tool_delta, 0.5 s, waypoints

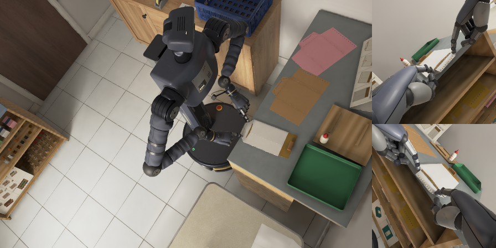R -176 1663 553, 17 99 0, 98 -17 -8, 0, tips 33 78 95, 30 118 118, 6 40 64, -10 38 58, -22 37 54. L -85 1664 704, 23 92 -33, -53 40 74, 0, tips 32 -78 95, 29 -110 121, 5 -40 64, -10 -38 58, -22 -38 54. Base. Camera 2454, -23 90 37, 97 25 0

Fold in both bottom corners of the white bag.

R497491516509498500500t500500500i497463509m500500500r500500500l500501500 L489498498463500501500t500500500i500501500m500500500r500500500l500500500 B500500500
